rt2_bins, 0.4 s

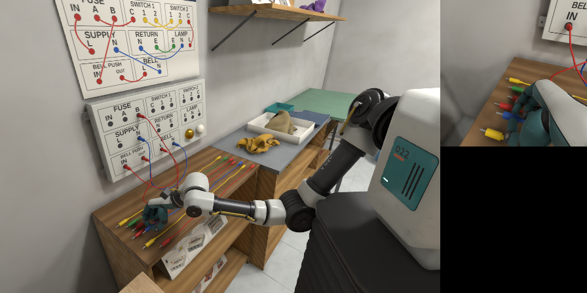R 634 -211 830, 37 39 -84, 77 -64 4, 1, tips 18 34 106, 18 57 108, 7 44 68, -10 40 61, -21 40 54. Base. Camera 423 307 1404, -4 -88 -47, -100 4 0

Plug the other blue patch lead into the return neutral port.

0 116 112 211 132 126 119 255 128 129 128 128 127 128 128 129 127 128 129 127 128 129 127 128 128 128
